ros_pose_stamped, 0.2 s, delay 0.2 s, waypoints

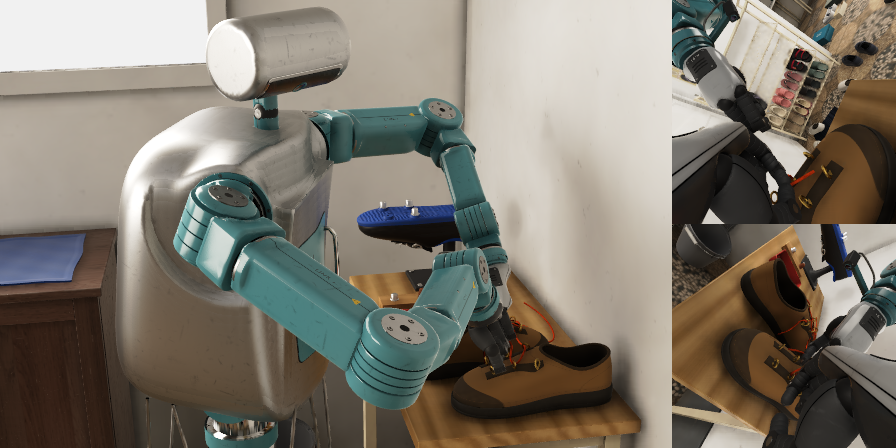R 443 -9 120, 42 -8 -90, -5 99 -11, 4, tips 17 33 106, 18 61 108, 6 43 74. L 447 108 103, 34 -4 -94, -12 99 -9, 0, tips 18 -40 106, 19 -50 108, 7 -45 63. Base. Camera 469 -1337 817, -20 92 -32, 98 21 -2
right_pose: {position: {x: 0.4430, y: -0.0085, z: 0.1204}, orientation: {x: -0.038, y: 0.975, z: -0.050, w: 0.215}}
right_gripper: {position: 0.0039}
right_thumb: {thumb_x: 0.0175, thumb_y: 0.0331, thumb_z: 0.1062}
right_index: {index_x: 0.0182, index_y: 0.0609, index_z: 0.1077}
right_middle: {middle_x: 0.0065, middle_y: 0.0433, middle_z: 0.0738}
left_pose: {position: {x: 0.4469, y: 0.1076, z: 0.1029}, orientation: {x: -0.066, y: 0.983, z: -0.033, w: 0.171}}
left_gripper: {position: 0.0000}
left_thumb: {thumb_x: 0.0178, thumb_y: -0.0402, thumb_z: 0.1065}
left_index: {index_x: 0.0194, index_y: -0.0501, index_z: 0.1077}
left_middle: {middle_x: 0.0066, middle_y: -0.0446, middle_z: 0.0628}
base: {forward: 0.0000, left: 0.0000, turn_left: 0.000}

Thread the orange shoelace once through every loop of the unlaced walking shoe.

right_pose: {position: {x: 0.4436, y: -0.0096, z: 0.1201}, orientation: {x: -0.038, y: 0.975, z: -0.049, w: 0.215}}
right_gripper: {position: 0.0041}
right_thumb: {thumb_x: 0.0175, thumb_y: 0.0329, thumb_z: 0.1063}
right_index: {index_x: 0.0181, index_y: 0.0608, index_z: 0.1076}
right_middle: {middle_x: 0.0064, middle_y: 0.0434, middle_z: 0.0735}
left_pose: {position: {x: 0.4481, y: 0.1017, z: 0.1009}, orientation: {x: 0.055, y: 0.986, z: -0.038, w: 0.153}}
left_thumb: {thumb_x: 0.0179, thumb_y: -0.0462, thumb_z: 0.1034}
left_index: {index_x: 0.0206, index_y: -0.0441, index_z: 0.1038}
left_middle: {middle_x: 0.0065, middle_y: -0.0446, middle_z: 0.0636}
base: {forward: -0.0002, left: 0.0007, turn_left: 0.001}
